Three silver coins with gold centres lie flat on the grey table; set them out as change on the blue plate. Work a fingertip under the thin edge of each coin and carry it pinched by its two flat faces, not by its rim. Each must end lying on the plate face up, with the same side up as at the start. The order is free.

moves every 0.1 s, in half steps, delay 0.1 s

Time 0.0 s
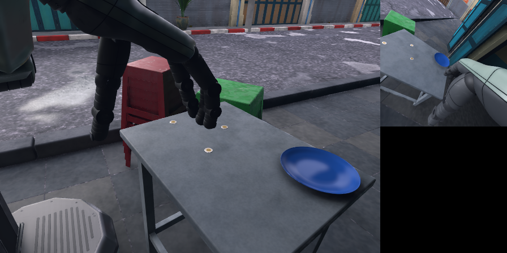C529 R486534322500600500590500544115t519487648i527625649m505626650r484626645e413525356

hold
Rm500498500
Ri497500500m500477498r500488501
Ri495500500m501448482r500451492
Ri493500499m502435455r502430465
Rm502453449r503439438
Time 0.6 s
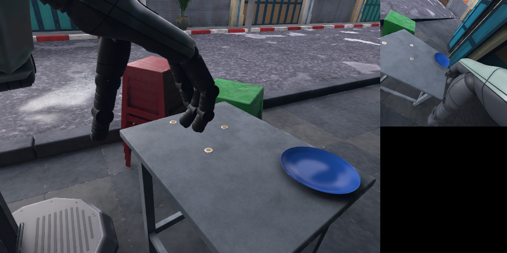C529 R486534322500600500590500544092t519487648i522623649m506573631r483577636e413525356

Rm502479463r504471444
Rm501495485
Rm501498492
R500500500i500501500m500500495
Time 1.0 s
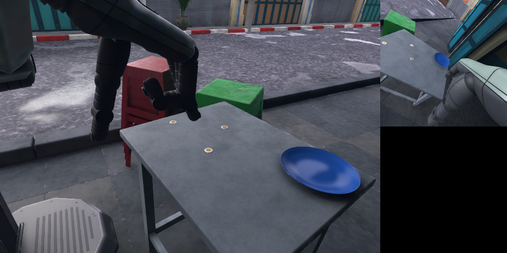C529 R486534322500600500590500544080t520487647i520621650m508553595r487548581e413525356

R500502514t500503501i500497500m500500496r500500499
R499506538500496500500t500507501i500494500
R499510567498494500500t500510501i500491500
R498512589498494502500t500511500i500490500
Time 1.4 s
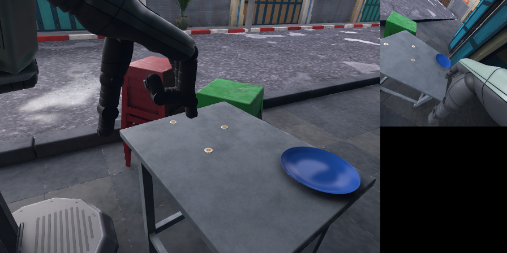C529 R486535330500600499589500546070t520494649i520614650m508552590r487548580e412528361

R498514599500492502500t500510500i500490500
R498516601500492502500t500510500i500489500
R498516599500492502500t500511500i500489500
R498516599500492502500t500512500i500489500
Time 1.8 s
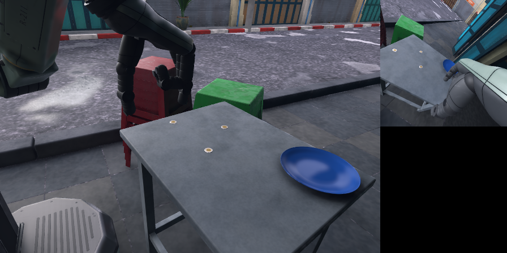C529 R485538352499600498586502551051t520507649i520601650m508552590r487548580e409534373

R500516601500492502500t500511500i500489500
R500514601500492502500t500510500i500489500
R498514599500492502500t500510500i500489500
R498516599502492500500t500510500i500489500
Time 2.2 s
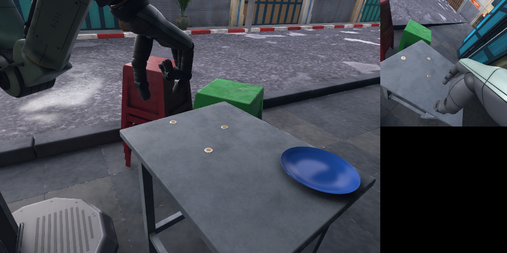C529 R485542375497600497582504556031t520520649i520587650m508552590r487548580e405538384

R500516601502492500500t500510500i501489500
R498514599500490502500t500510500i501489500
R498514599500490502500t500510500i501494500
R500516599500492500500t500510500i500496500
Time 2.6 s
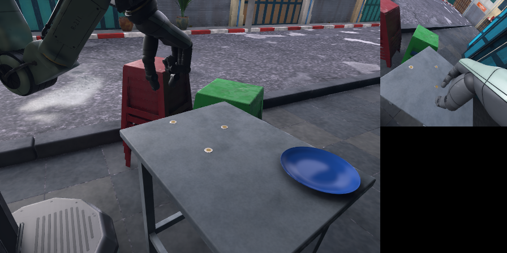C529 R484545397496600496578505562012t520532649i521574650m508552590r487548580e401540393

R498516601500492500500t500504499i501494499m500500499r500500499
R498514601502492500500t500499500i500499500m500501500r499500500
R500514599502492502500t500501500m500500501
R500516599500492502500t500503499i500498499m500499500
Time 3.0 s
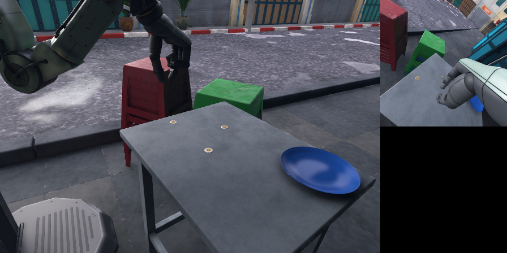C529 R484548417496600496575506566007t520535649i522571650m508553589r486548579e399541398

R499516595500492500500t501511497i501490497m500500497r500501497
R499514591502494500500t500502500i500501500m500500499r501500500
R498510575502494500500t500503500i500499500r501500500
R499508553t500507498i501495498m500500497r500500498
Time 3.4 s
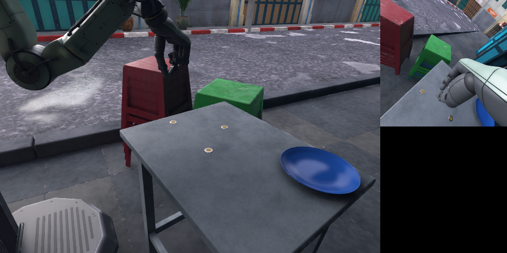C529 R483552439495600494571507570001t520541648i522569649m508553589r487548579e399541405

R500504530502498500500t499498501i499504501m500500501r500500501
hold
R500500500
R500500498500500500500
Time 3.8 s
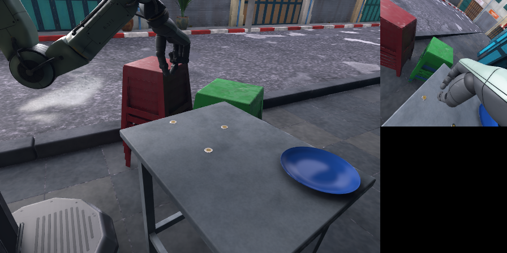C529 R483552443495600495570507571003t519540649i521572650m508553589r487548580e399541406

hold
hold
R500504500
R500514500e500514500
R500526500e502528500
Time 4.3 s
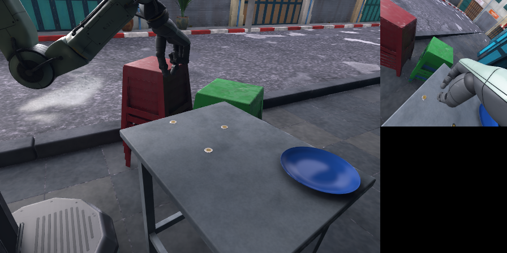C529 R483554443495600495570507571004t519539649i521573650m508553590r487548580e399542406

R500538500e500538500
R502546500e496542499
R500550500e496542499
R500544500e498540500
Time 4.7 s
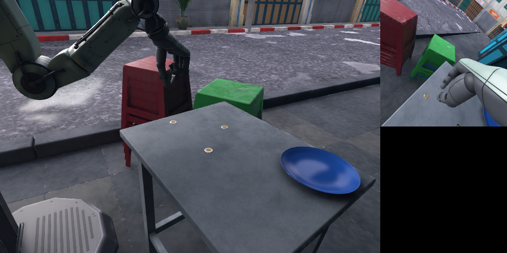C529 R483564443495600495570507571004t519539649i521573650m508553590r487548580e398551405

R500538500e500540500
R500538500e500540500
R500540500e500540500
R500540500e500540500
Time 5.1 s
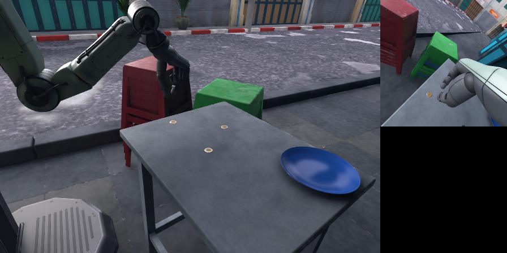C529 R483573443495600495570507571004t519539649i521573650m508553590r487548580e398560405

R500538500e500540500
R500540500e500540500
R500540500e500540500
R500538500e500540500
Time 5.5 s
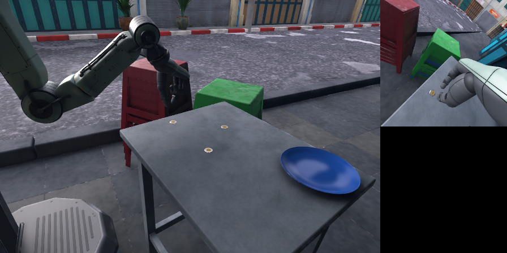C529 R483582443495600495570507571004t519539649i521573650m508553590r487548580e398569405

R500538500e500540500
R500536500e502540500
R500528500e506538501
R500514500e506524501
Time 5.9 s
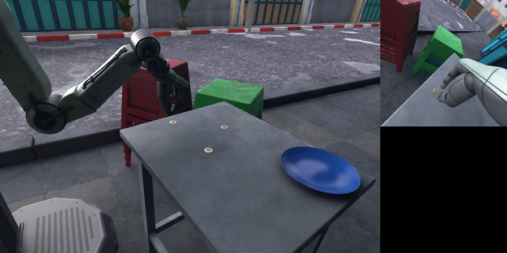C529 R483589443495600495570507571004t519539649i521573650m508553590r487548580e399578406

hold
hold
hold
hold
hold
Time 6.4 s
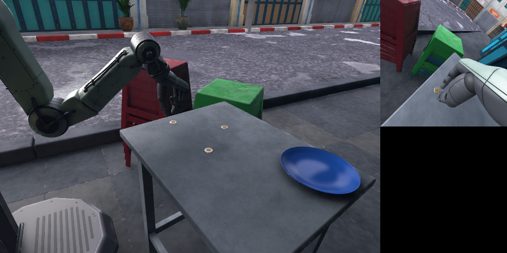C529 R483590443495600495570507571004t519539649i521573650m508553590r487548580e399578406

R510518511
R519534520
R514532514
R505522505
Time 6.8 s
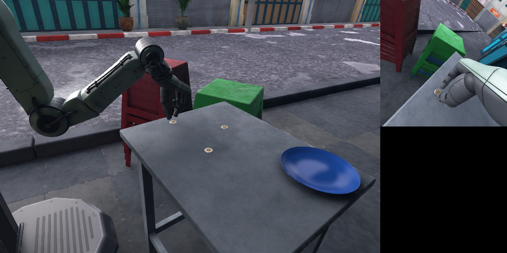C529 R486595446495600495570508571004t519539649i521573650m508553590r487548580e399578406

R500514500
R500510500
R500508500
hold
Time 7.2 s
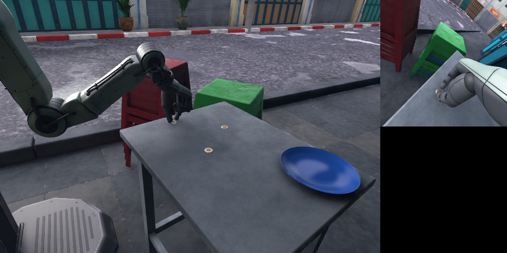C529 R486598446495600495570507571004t519539649i521573650m508553590r487548580e398579406

hold
R496502499
R493504495
R488504489
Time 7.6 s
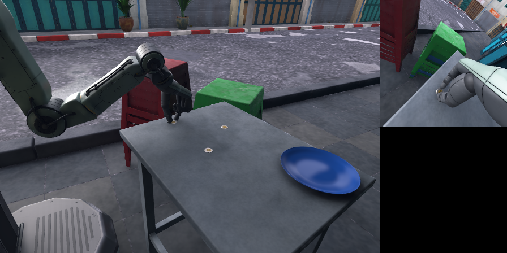C529 R486598445495600495570507571004t519539649i521573650m508553590r487548580e397579406

R481504482
R467504468
R451504454
R437504442
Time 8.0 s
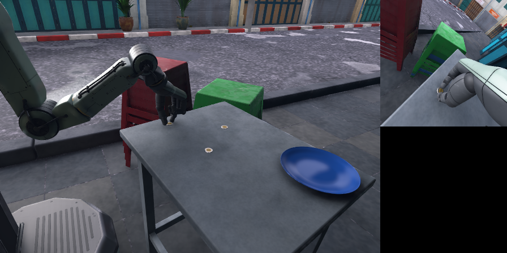C529 R479598439496600495570506571004t519539649i521574650m508553590r487548580e390581403

R432504433
R428504429
R428504429
R430504435
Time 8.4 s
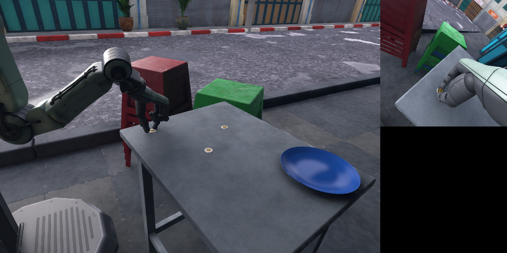C529 R464598424496600496570506571004t519539649i521574650m508553590r487548580e374582400

R437504440i500499500
R451504452
R465504465500500500500
R476506475509500491500
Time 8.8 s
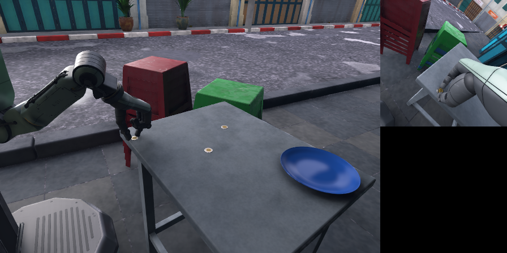C529 R454598414496600496570505571005t519539649i521573650m508553590r487548580e365582401

R484510484520500481500
R486510488525500476500
R488512489527500474500
R491512491526500472500i500499499
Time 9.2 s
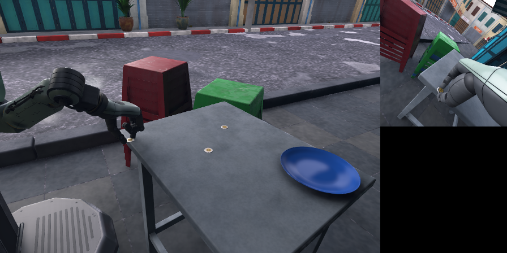C529 R451599412514598515569480570005t519539649i521573650m508553590r487548580e351579410

R491514491526500472500
R491514491527500474500
R493512491527500474500
R495514493527500474500i500498500
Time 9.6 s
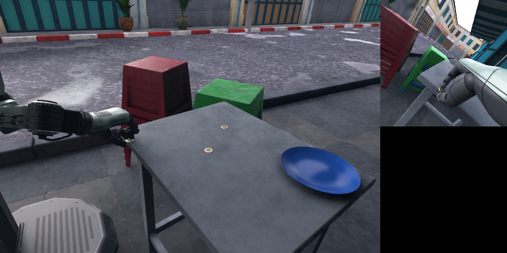C529 R450600411531589532563455564005t519539649i521574650m508553590r487548580e348577418

R495514495527500474500
R495514495526500472500
R495512495525500474500i500497500
R497508496514500486500
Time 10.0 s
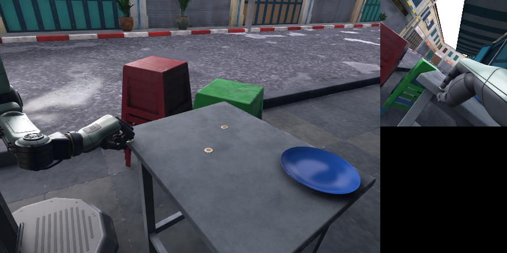C529 R449602410548572549551431552005t519539649i521575650m508553590r487548580e350576424

Ri501496499
R502504500500500500500
Ri501495499
R500502500
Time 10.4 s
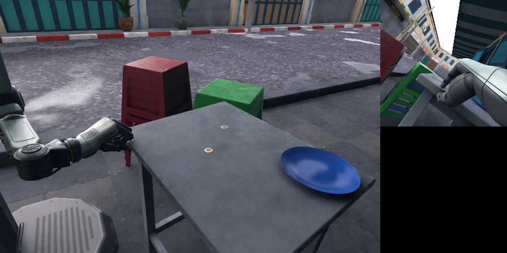C529 R449602410552568552548427548005t519539649i521575651m508553590r487548580e351576425

Rt500502500i500497499
Rt501505500i500498499
hold
Rt500505500i500498500
Rt500505500i500499500
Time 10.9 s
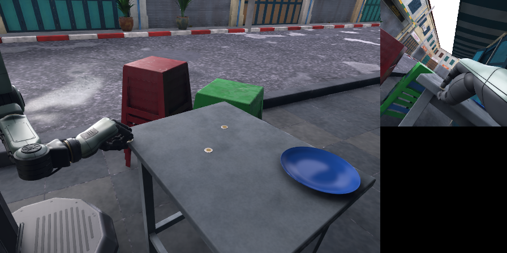C529 R449602410552568552548427548001t520544649i521575651m508553590r487548580e351576425

hold
Rt500505500
Rt500501499i501495499
Rt500505498i501490498m500500498r500500498
R502500500m500500497r500500497
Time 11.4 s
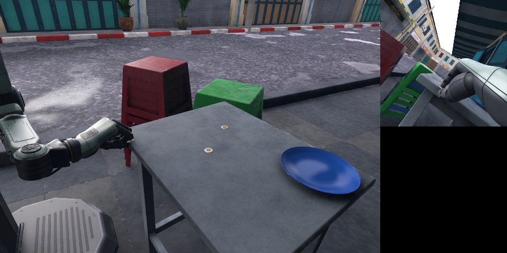C529 R449602410551568552548427548000t520548649i521575651m508553590r487548580e351576425

R500498500m500500496r500500497
R500496500m500500497r500501497
R500492500t501505498
R500486500t501506498i502491497m500500498r500501498
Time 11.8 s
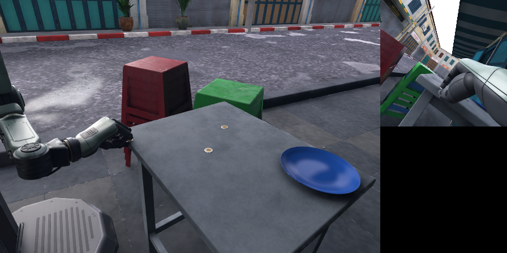C529 R449601410551568552548427548000t520549648i521572651m508553585r487549576e351576425

R502482500t501507498m500500498r500500498
R502478500t500507498i501493498m500500497r500500498
R502474500t501507498i501493498r500500498
R512468498500506502500t501508497i501492497m500500498
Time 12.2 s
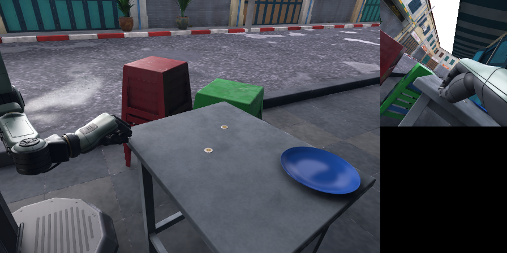C529 R450597410551568552548427549000t520552647i522569650m508553583r487549574e351576425

R529466494499514504500t501509497i501490497m500500498r500501498
R555460488497518508500t501510496i501490496m500500498
R576456483497522508500t502511496i502489496m500500498r500501498
R586466480497526508500t502512496i502488496m500500498
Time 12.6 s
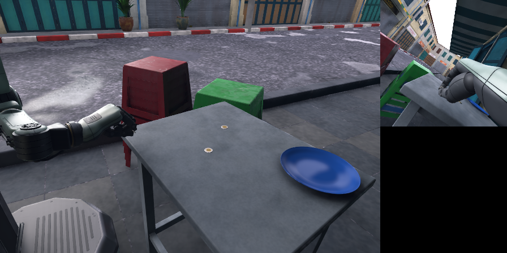C529 R459589408553572545557431545000t520552647i522568649m508553580r487550571e350577419

R586482480497528510500t502512495i502487495r500500498
R590490479499526508500t502513495i502486495m500501498
R598496476499522506500t502514494i503485494r500501498
R602500476497522506500t502515494i503484494m500501498
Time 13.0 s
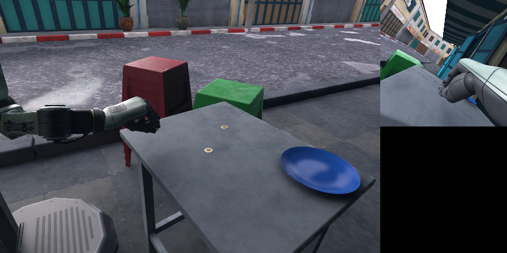C529 R476585404554576536568436535000t520553647i522568649m508553579r487551570e355579412

R602500476497522506500
R600498476497520506500
R602498476497520506500
R602500476497522506500
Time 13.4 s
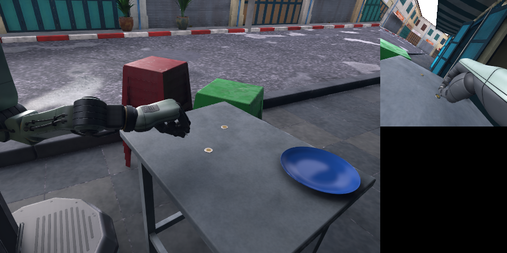C529 R498585398554580526576440525000t520553647i522568649m508554577r487552568e369582402

R602500476497522506500
R600498478497522506500
R602498476497522508500
R602500476495520509500
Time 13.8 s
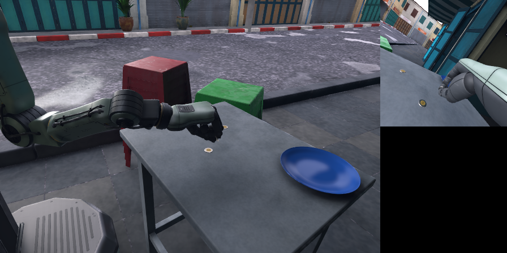C529 R523585392552584515583446512000t520553647i522568649m508554577r487552568e393580395

R602500476495520507500
R602500476497520506500
R602498476497522508500
R602498476497522508500
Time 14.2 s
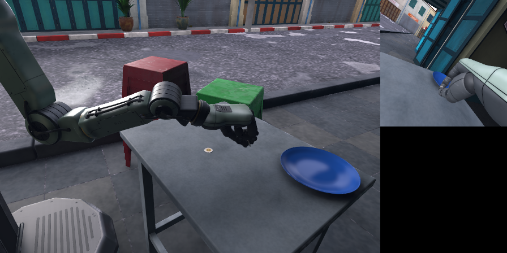C529 R546585387548588507588452501000t520553647i522568649m508554577r487552568e413573393

R602500476497520506500
R598502476495522507500t503515494m500500499r500500499
R594504477495524509500
R582508480497518506500
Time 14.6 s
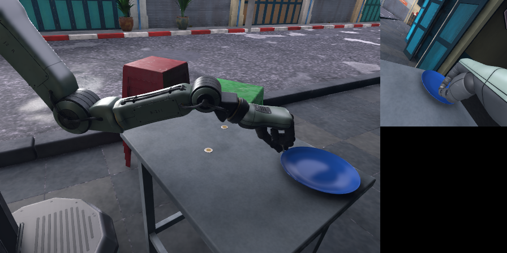C529 R567586381542591498590458487000t520553647i522568649m508554576r487552568e434562393

R570512482497510505500
R562516483498508502500
R555514486498506500500
R543514490498506502500
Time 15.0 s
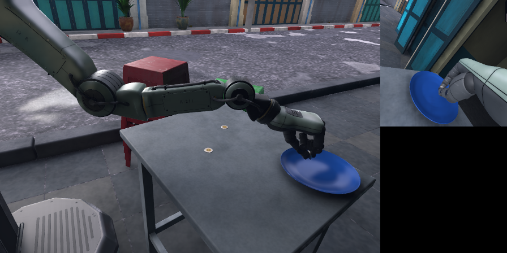C529 R581588378539592494590461481000t520553647i522568649m508554576r487552567e445552392

R537514491498506502500
R537512489498506502500
R533512489
R523508493500502500500
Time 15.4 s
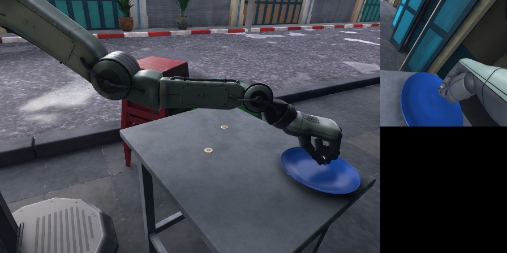C529 R592591376537593491590462477000t520553647i522568649m508554576r487552567e458536392

R515508494500504500500
R513504494
R512502498
R508502499
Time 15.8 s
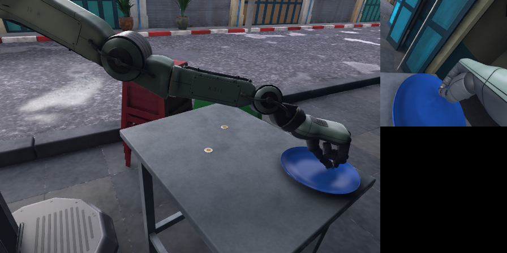C529 R595592374537593490589462475000t520553647i522568649m508554576r487552567e465525391

hold
hold
hold
R496502501
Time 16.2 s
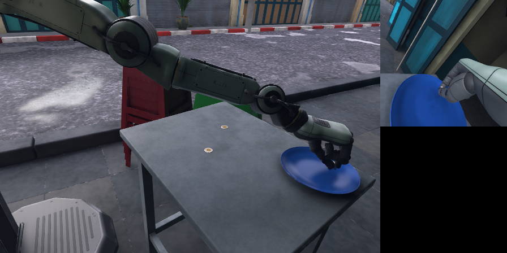C529 R596593374537593490589462475000t520553647i522568649m508554576r487552567e467521391

R488504502500502502500t504515494
R479504507
R473504510
R473510508
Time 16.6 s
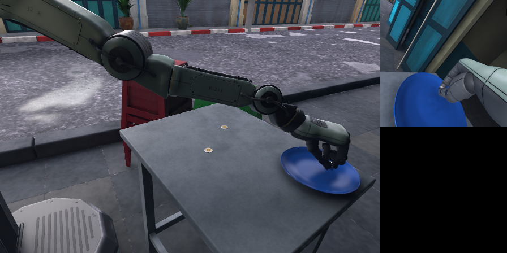C529 R593593375536593490589463475000t521553647i522568649m508554576r487552567e459535392

R480510505
R488510504500498500500
R494508503
R496506501
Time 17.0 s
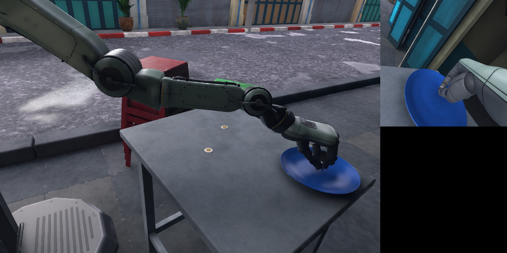C529 R589596377536593490590463475000t521553647i522568649m508554576r487552567e455541393

hold
R500500500
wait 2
Rt502510496i501489496
R500498500t500502499i500497499
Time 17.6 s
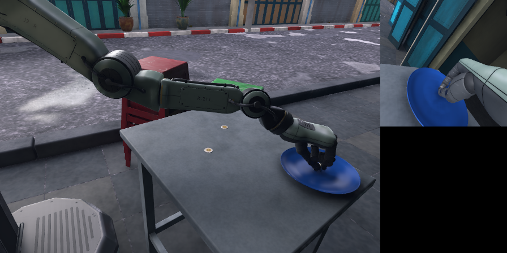C529 R589596377536593490590463475000t521553647i522568649m508554576r487552567e455541393

R500496500t500499500i500501500
R500494500501500504500
R500494500501500508500t501500500i500501500
R502494500504500512500t501499500i500501500
